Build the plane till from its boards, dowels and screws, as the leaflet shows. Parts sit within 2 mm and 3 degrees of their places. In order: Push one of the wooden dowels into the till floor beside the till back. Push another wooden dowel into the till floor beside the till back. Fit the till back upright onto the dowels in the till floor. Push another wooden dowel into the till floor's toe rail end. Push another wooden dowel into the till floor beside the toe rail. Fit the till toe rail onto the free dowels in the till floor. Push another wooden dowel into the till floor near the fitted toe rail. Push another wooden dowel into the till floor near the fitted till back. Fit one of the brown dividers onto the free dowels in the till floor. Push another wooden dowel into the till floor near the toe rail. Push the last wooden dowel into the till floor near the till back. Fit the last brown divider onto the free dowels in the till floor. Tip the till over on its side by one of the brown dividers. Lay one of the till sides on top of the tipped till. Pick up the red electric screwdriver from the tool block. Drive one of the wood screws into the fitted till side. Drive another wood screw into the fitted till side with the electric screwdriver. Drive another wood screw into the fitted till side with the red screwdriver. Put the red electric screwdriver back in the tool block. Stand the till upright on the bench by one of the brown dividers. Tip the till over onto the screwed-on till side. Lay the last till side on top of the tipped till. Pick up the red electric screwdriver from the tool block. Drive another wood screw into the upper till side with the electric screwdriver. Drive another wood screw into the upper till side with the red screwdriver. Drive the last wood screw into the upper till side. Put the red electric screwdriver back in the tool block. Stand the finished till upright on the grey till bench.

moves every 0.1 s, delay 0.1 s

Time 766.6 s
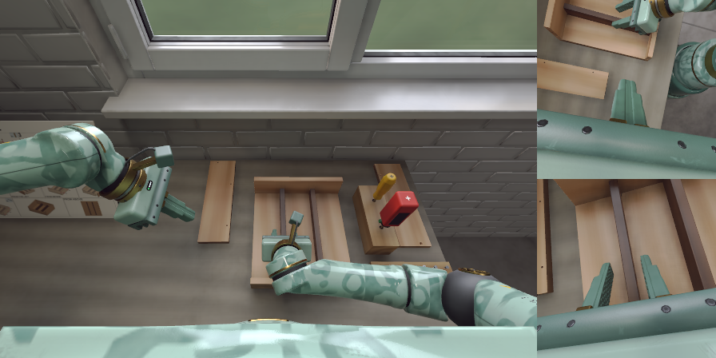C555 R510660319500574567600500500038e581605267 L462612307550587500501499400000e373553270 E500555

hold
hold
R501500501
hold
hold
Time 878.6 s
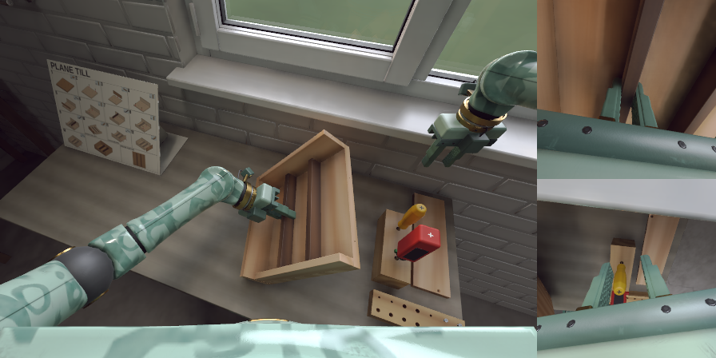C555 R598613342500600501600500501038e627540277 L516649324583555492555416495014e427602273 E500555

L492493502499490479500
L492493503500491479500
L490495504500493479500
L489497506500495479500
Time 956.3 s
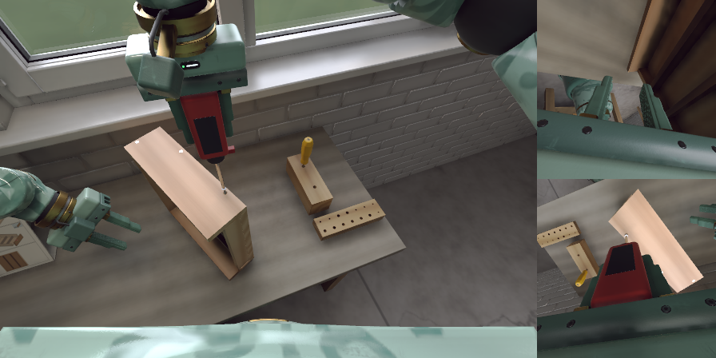C555 R479563314499600500403499474042e552518310 L426630303558582497563458565038e367560242 E500555

hold
R501509500
hold
R500509501
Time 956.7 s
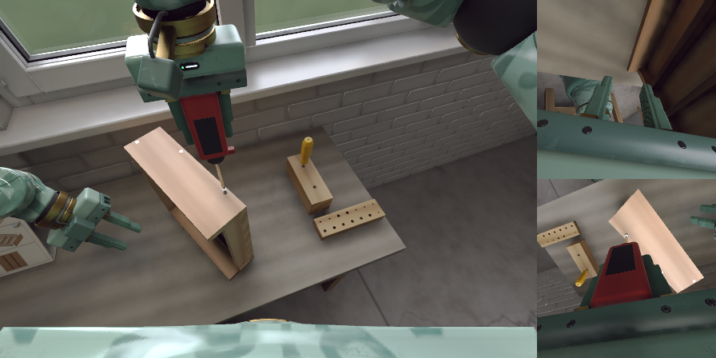C555 R479563313500600500403500474042e552518310 L426630303558582497563458565038e367560242 E500555

hold
R500509500
hold
hold
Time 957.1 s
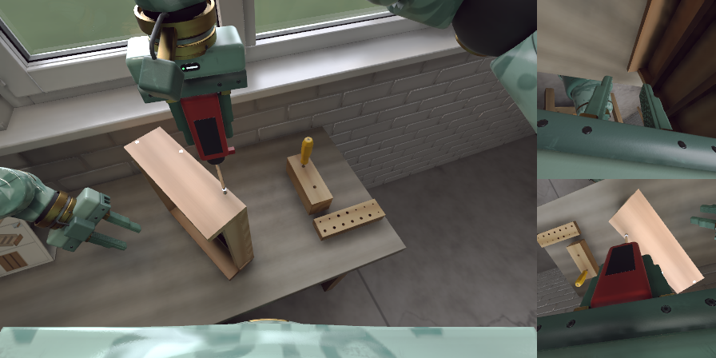C555 R479563313500600500404500474042e552519310 L426630303558582497563458565038e367560242 E500555

R500509501
hold
R500509500
hold
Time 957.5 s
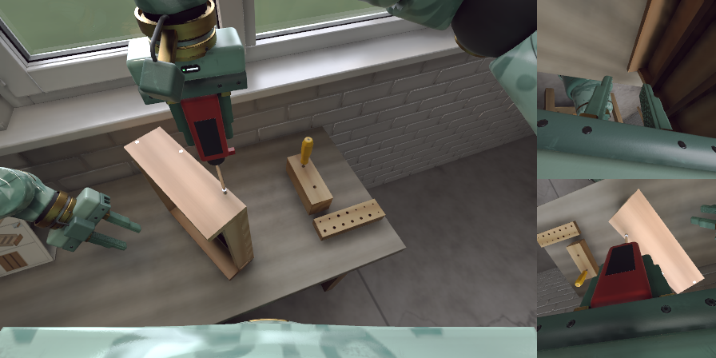C555 R479564314500600500404500474042e552519310 L426630303558582497563458565038e367560242 E500555

hold
R501509500
hold
R500509501
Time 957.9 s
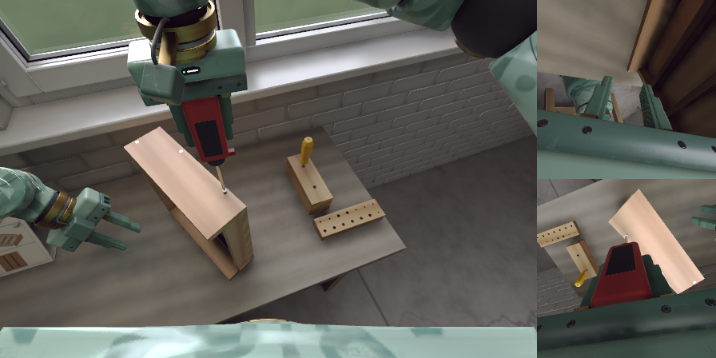C555 R480564313500600501404500474042e552519310 L426630303558582497563458565038e367560242 E500555

R500509501
R500509500
hold
R500509500
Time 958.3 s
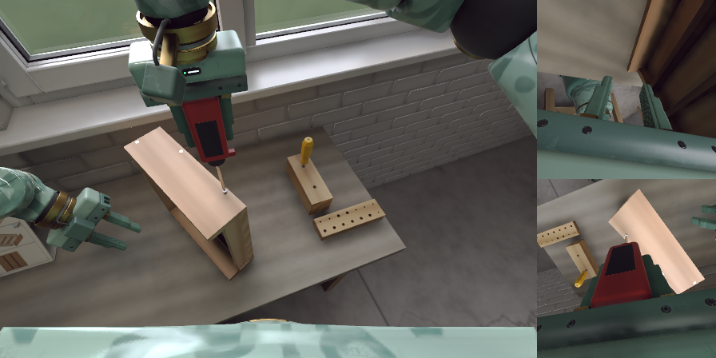C555 R479564314500600500404500473042e552519310 L426630303558582497563458565038e367560242 E500555

hold
R500509500
R500509500
R501510500
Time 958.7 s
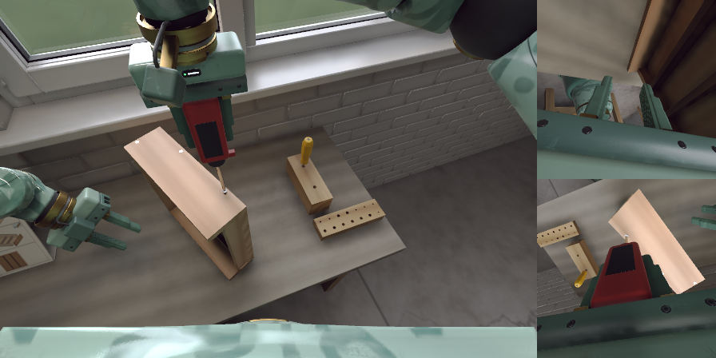C555 R479565313500600500404500473042e552520310 L426630303558582497563458565038e367560242 E500555

hold
hold
R500509501
hold
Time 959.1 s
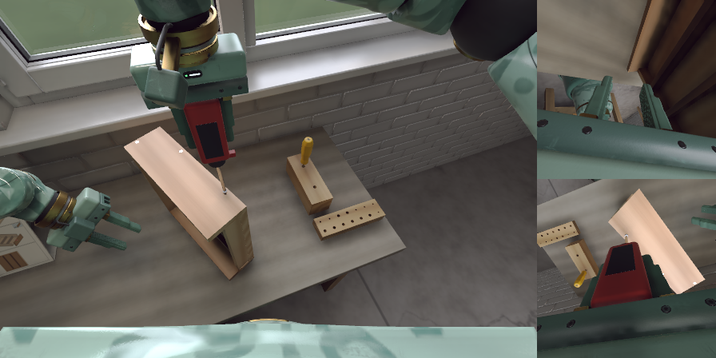C555 R480565313499600501404500473042e552520311 L426630303558582497563458565038e367560242 E500555

R500509500
hold
R500510500
hold
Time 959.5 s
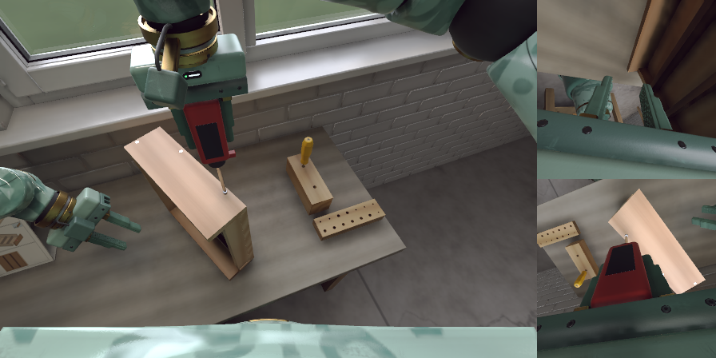C555 R479565314500600500404500473042e552520310 L426630303558582497563458565038e367560242 E500555

hold
hold
hold
hold
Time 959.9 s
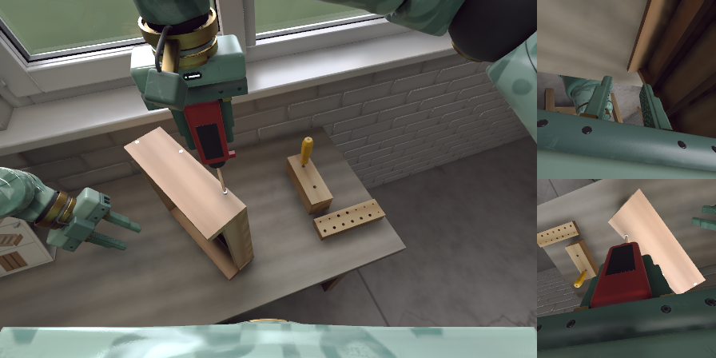C555 R479565314500600500404500473042e552520310 L426630303558582497563458565038e367560242 E500555

R500510500
hold
hold
hold
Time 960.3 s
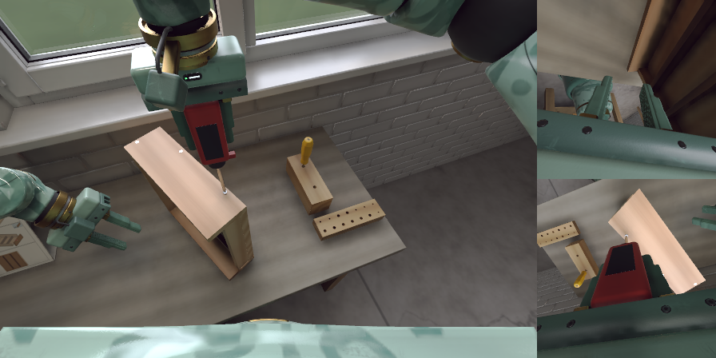C555 R479566314500600501404500473042e552520311 L426630303558582497563458565038e367560242 E500555

hold
hold
R501510500
hold
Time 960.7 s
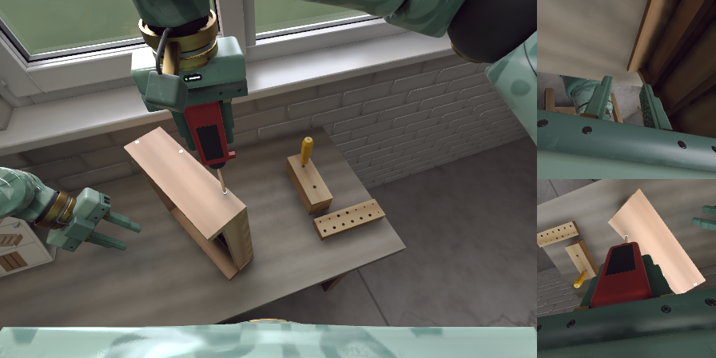C555 R479566313500600501404500473042e552521311 L426630303558582497563458565038e367560242 E500555

hold
hold
hold
hold
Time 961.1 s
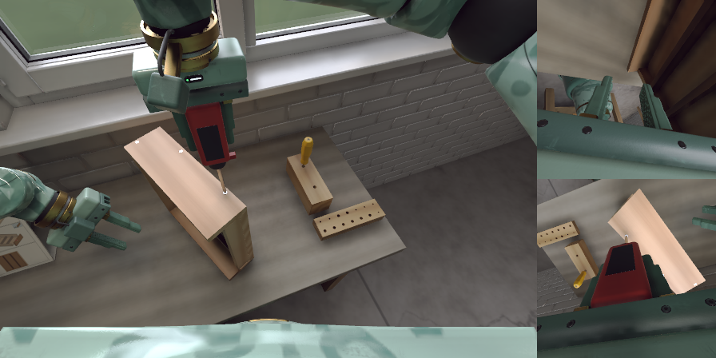C555 R480566313499600501404500473042e552521311 L426630303558582497563458565038e367560242 E500555

R500510500
hold
hold
hold
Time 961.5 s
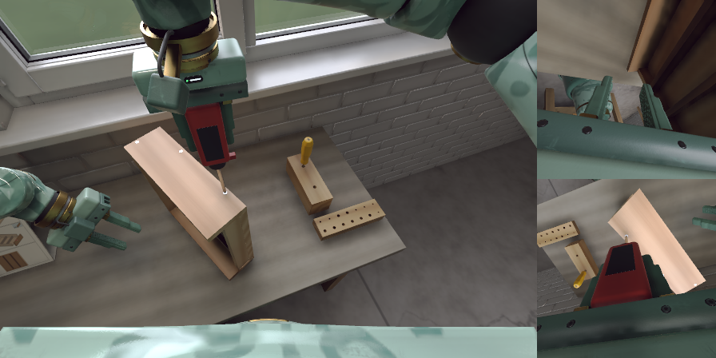C555 R479566313500600501404500473042e552521311 L426630303558582497563458565038e367560242 E500555

hold
hold
hold
R500510501
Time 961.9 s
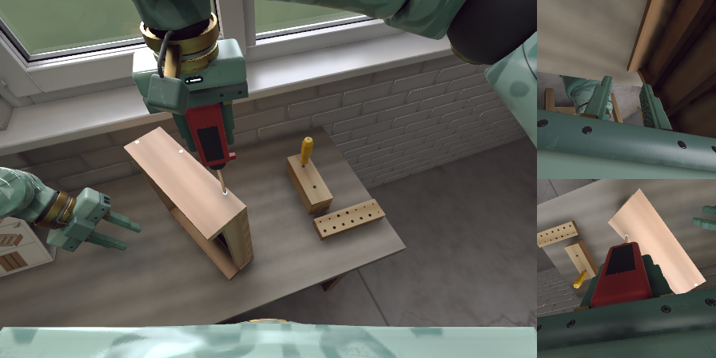C555 R479566313500600501404500473042e552521311 L426630303558582497563458565038e367560242 E500555

hold
hold
hold
hold
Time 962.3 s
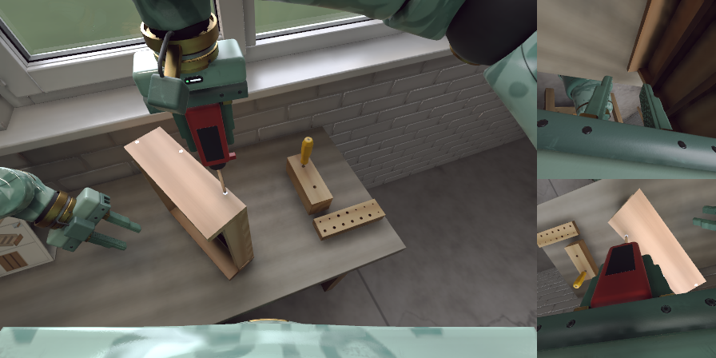C555 R479567314500600500404500473042e552521311 L426630303558582497563458565038e367560242 E500555

hold
hold
hold
hold
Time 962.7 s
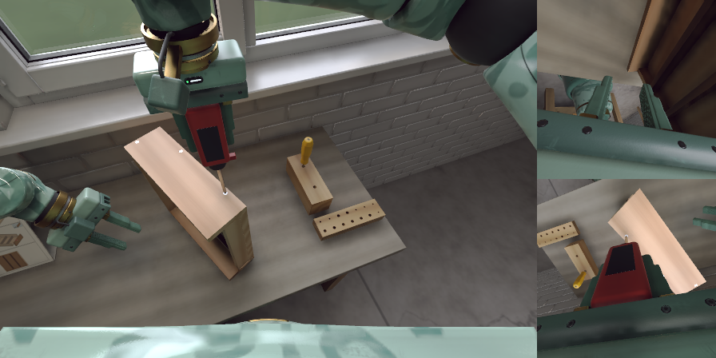C555 R479567314500600500404500473042e552521311 L426630303558582497563458565038e367560242 E500555

R501510500
hold
hold
hold
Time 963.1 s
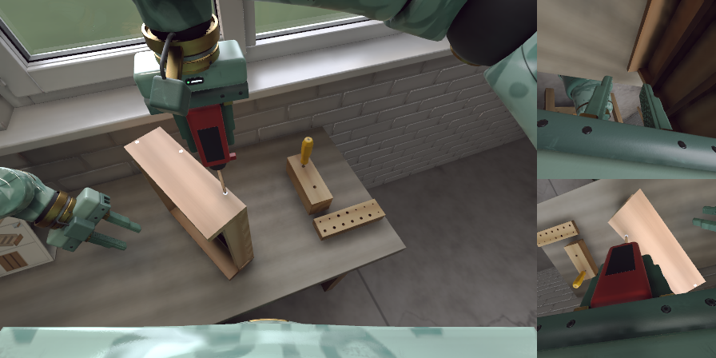C555 R480567314499600501404500472042e552521311 L426630303558582497563458565038e367560242 E500555

R500506500
R501502500500501500500
R502494501500500500500
R505485503
R515481509500499499500
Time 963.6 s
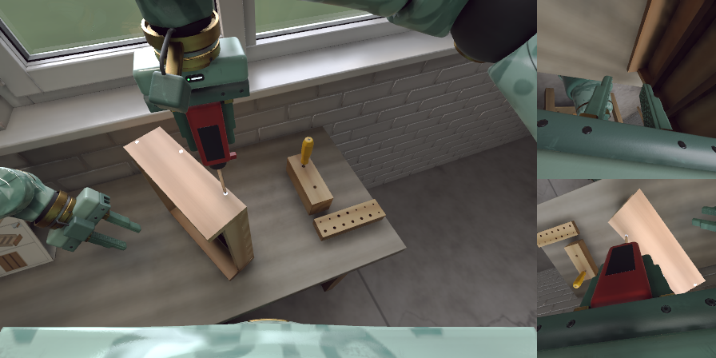C555 R480565313499600500404499473042e553520310 L426630303558582497563458565038e367560242 E500555

R525484516500498500500
R536494526
R544505533500499500500e538515503
R548518535500498499500e537526503
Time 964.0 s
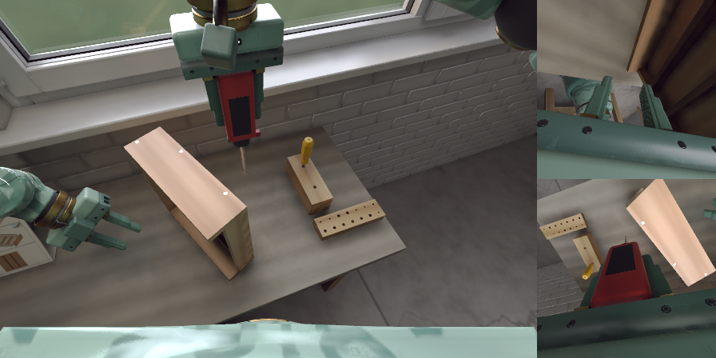C555 R494562324499600500404499471042e566520311 L426630303558582497563458565038e367560242 E500555

R547527534
R544537532500498500500
R541542529
R538547527501499499500
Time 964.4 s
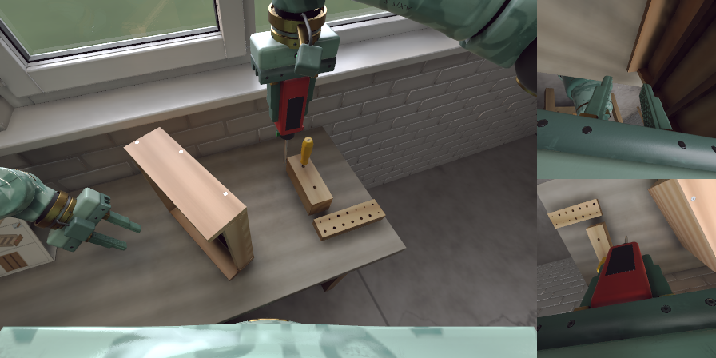C555 R513576338499600500405499468042e580535310 L426631303558582497563458565038e367560242 E500555

R535550525501499499500e518544493
R532553523500498500500e514546491
R530556522
R527554520
